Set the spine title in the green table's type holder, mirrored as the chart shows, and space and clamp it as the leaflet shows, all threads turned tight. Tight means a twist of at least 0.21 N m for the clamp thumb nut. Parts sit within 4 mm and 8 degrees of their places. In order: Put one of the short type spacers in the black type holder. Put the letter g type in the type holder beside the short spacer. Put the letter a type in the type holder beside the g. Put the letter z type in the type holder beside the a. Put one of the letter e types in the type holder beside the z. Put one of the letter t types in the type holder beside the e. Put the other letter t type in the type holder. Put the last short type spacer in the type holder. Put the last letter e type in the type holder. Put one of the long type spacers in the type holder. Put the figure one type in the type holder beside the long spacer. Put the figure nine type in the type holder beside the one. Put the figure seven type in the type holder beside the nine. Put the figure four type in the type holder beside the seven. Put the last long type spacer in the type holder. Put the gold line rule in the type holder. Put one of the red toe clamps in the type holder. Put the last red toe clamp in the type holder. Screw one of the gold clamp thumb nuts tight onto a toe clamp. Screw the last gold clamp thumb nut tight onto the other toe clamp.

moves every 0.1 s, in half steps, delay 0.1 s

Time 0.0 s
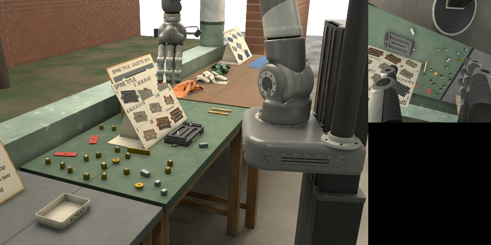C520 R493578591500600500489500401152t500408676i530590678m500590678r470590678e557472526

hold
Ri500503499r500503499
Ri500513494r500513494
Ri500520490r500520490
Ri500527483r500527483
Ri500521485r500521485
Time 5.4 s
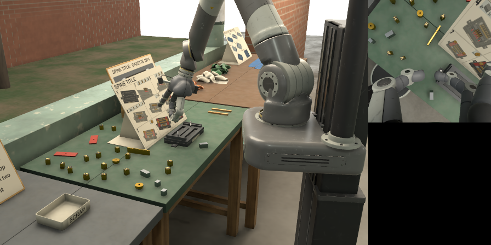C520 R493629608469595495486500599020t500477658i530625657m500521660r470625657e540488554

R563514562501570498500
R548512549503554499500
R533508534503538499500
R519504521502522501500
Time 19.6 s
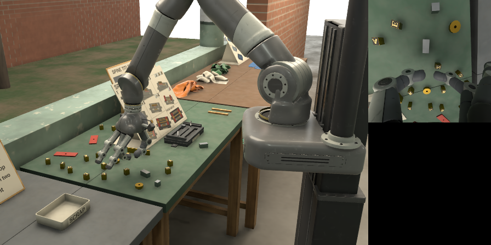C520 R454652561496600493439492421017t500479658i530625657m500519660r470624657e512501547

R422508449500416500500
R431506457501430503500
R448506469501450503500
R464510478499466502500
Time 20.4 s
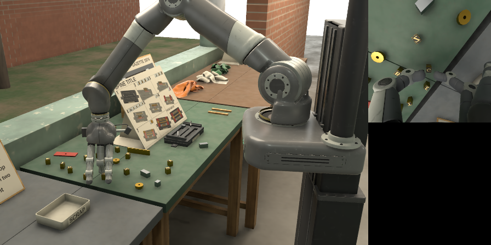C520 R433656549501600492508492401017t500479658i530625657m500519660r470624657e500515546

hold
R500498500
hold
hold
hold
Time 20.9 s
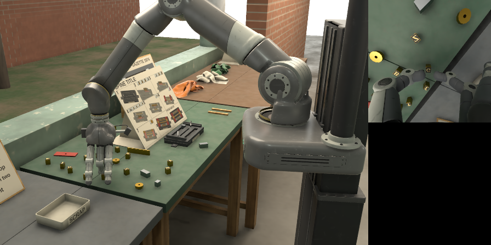C520 R433656548501600492508492401017t500479658i530625657m500519660r470624657e500515546

R500512500
R500524500500502500500r500501500
R500528500t500503499i500498502m500497499r500500501
R500524500t500504499i500500499m500497500r500500501
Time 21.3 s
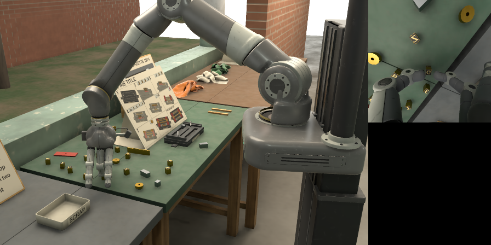C520 R433659548501600492507492401017t500479658i530625657m500519660r470626656e499517546

R500516500t500505500i500500499m500495501
R500506500t500504500i500501499m500496501
Rt500499500m500499499
Rt500501498i500498502m500495496r500499501
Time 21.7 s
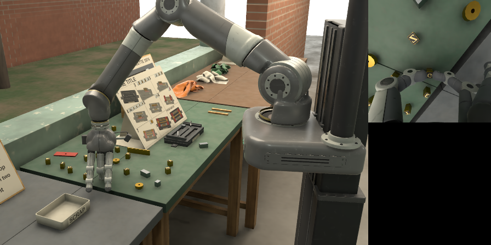C520 R433662548501600492507492401010t500482658i530625657m500516661r470623658e498519546

Rt500504497i500493506m500491494r500495504
Rt500505497i500493506m500490495r500491507
R500498500t500506498i500492506r500492506
R500482500i500492506r500492506
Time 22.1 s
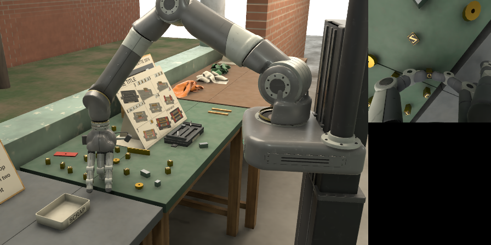C520 R433662548501600492507492401009t500482657i530618662m500514659r470616664e498519546

R502464501500504500500i500492506m500491496r500492505
R505452509500518500500t500506497i500492505r500492505
R513452516500536500500i500492505r500492505
R532466527500562500500i500492505m500490495r500492505
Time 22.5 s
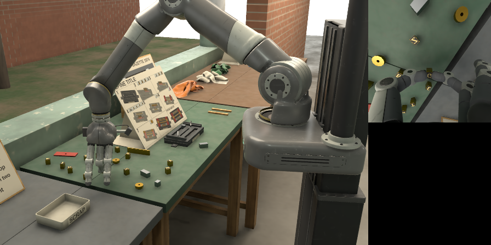C520 R434654550500600492497492400009t500483657i530608669m500514659r470607670e500514545

R551482533500586500500i500492505r500493504
R566486533500598500500i500492504r500496502
R576482531500600500500
R582480527498598499500i500496501r500498501
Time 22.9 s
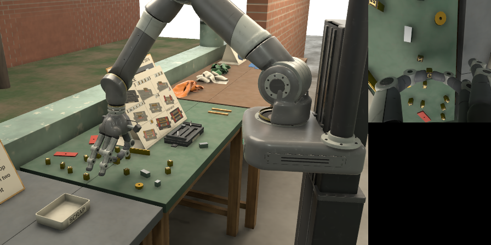C520 R446650557495600494436492424008t500483657i530598675m500514659r470599675e507504543

R583482525498598499500i500497501
R584482527501598498500
R584480527501598498500e523464457
R583480525501598498500
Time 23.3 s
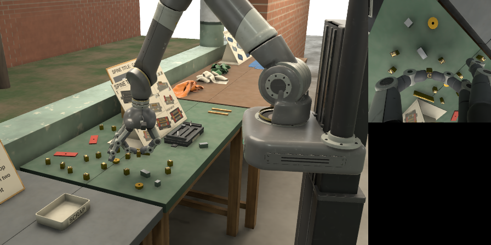C520 R464645563492600499401492490008t500483657i530595676m500514659r470598675e514494537

R582482527501600498500
R582482527499600497500
R582482527499598497500
R580488526501598498500
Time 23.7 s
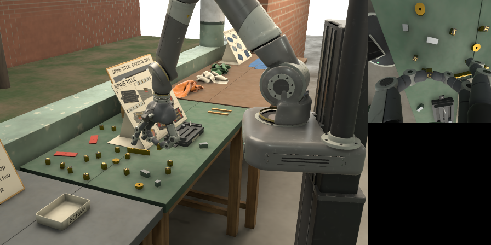C520 R483641569494600504423493563008t500483657i530595676m500514659r470598675e519487529

R576496526501598498500
R571514528501598498500
R564534528501596498500
R549558523501588498500
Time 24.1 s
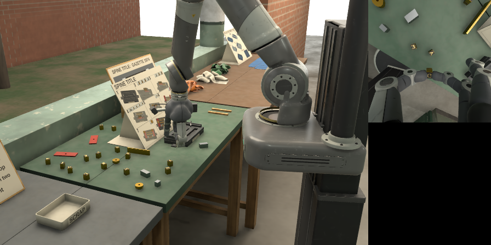C520 R500642575499600507489493599008t500483657i530595676m500514659r470598675e519486525

R535576519501574498500
R520572515501550498500
R510558507502526501500
R504538502502510501500
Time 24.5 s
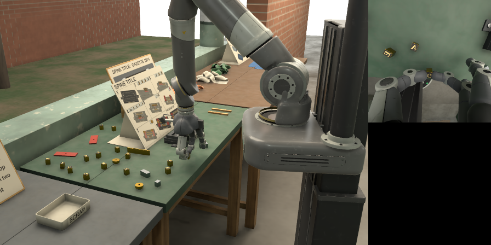C520 R506657579504600507537492592008t500483657i530595676m500514659r470598675e509497532

R502524501
R498512499
hold
hold
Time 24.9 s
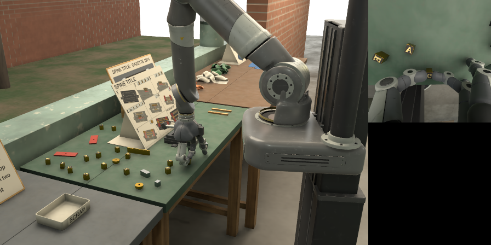C520 R507662579504600507540492591008t500483657i530595676m500514659r470598675e507501537

hold
R500500500499502502500t500503499m500495498
R500502500t500499500m500499500
R500502500500500500500t500498500m500501500
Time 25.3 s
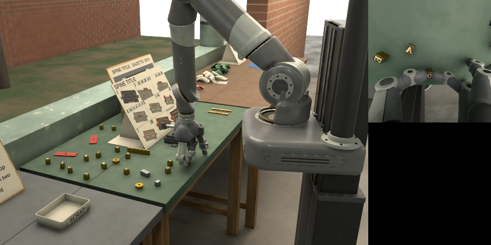C520 R507662579503600507540493591009t500483657i530595676m500515660r470598675e508501538

Rt500497500m500502500
Rm500502500
hold
hold
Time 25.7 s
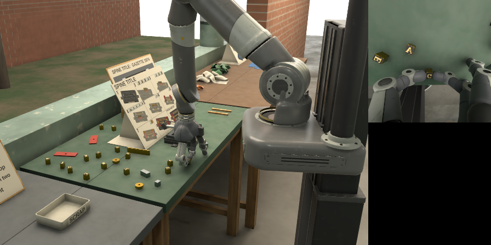C520 R507662579503600507540492591014t500480657i530595676m500517660r470598675e508501538

Ri500502499m500501500r500502499
Ri500514493r500513492
R500498500i500519490m500501500r500515491
R500488500i500519488r500516490
R500472500t500499501i500514490m500501500r500514490
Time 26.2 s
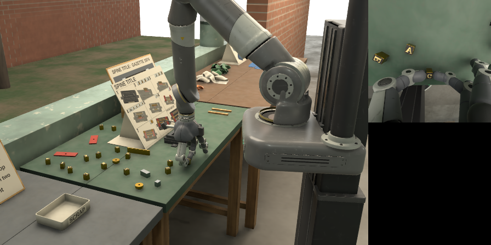C520 R507662579503600507540492591015t500480657i530607670m500518660r470608670e508501538

R501460498500490500500i500510492r500510492
R501452498500474500500i500507494r500506494
R501462498500450500500m500501500r500504496
R501484498500424500500r500505496
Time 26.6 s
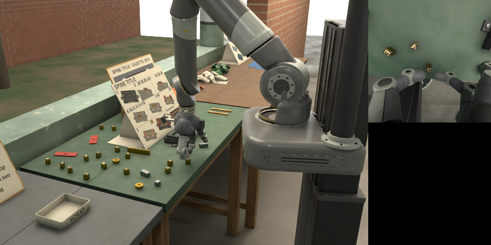C520 R507654579502600507531492595017t500479658i530622659m500519660r470621661e511495533

R501500498500408500500i500501499r500505496
R499504497500402500500i500501499r500504496
R500502496500404500500t500499500r500501499
R500502496500406500500r500502498
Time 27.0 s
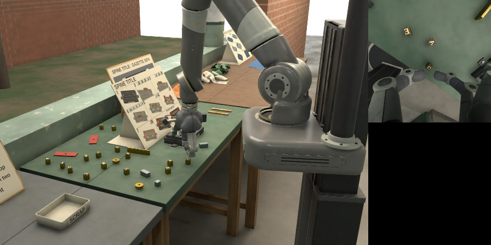C520 R507652578497600508465492593018t500479658i530624657m500520660r470624658e522491541

R499504497498414499500
R500508500498428499500
R500512504500448500500
R501514507499472502500
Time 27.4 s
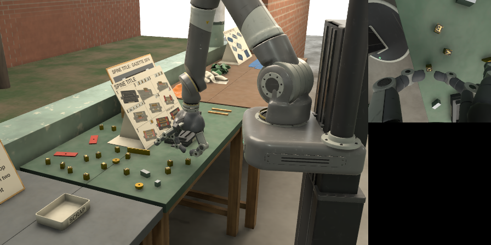C520 R506653577494600504415493552018t500478658i530624657m500520660r470623659e529491549

R502512505499490502500
R501506503500498500500
R500500500
hold
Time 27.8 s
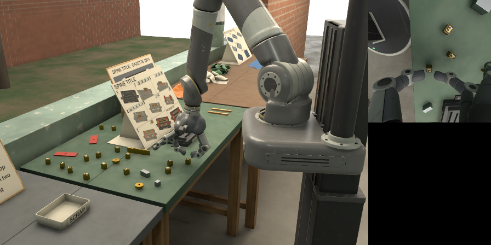C520 R507656579493600503409492540019t500478658i530624657m500520660r470623659e531493554

hold
hold
hold
R500512500500498500500
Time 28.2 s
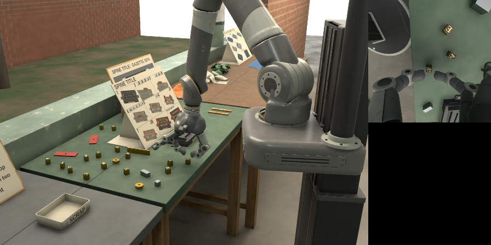C520 R507656578493600503409492540019t500478658i530624657m500520660r470623659e531492554

R499524502t500501500m500499500r500502498
R499528502r500503497
R500526500t500504500m500496500r500502498
R500516500t500505500m500495500
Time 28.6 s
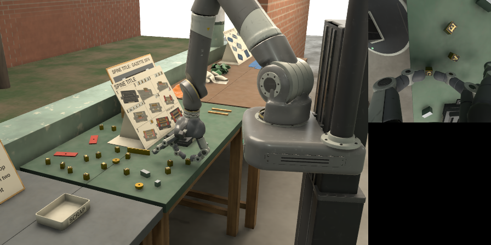C520 R507661579493600503408492539017t500479658i530624657m500519660r470622659e529496557

R500506500m500495500
Rt500500499i500500501m500498499
R500502500t500502498i500495504m500494496r500499500
Rt500505496i500493506m500490494r500496504
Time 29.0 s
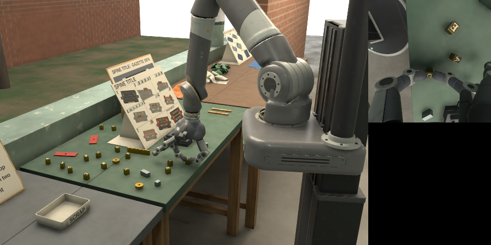C520 R507662579493600503408492539013t500481658i530624657m500517660r470622660e529497558

Ri500492506r500493506
R500498500t500506498i500492506m500490496r500493505
R500482500i500492506r500493505
R499464502i500492505r500494504
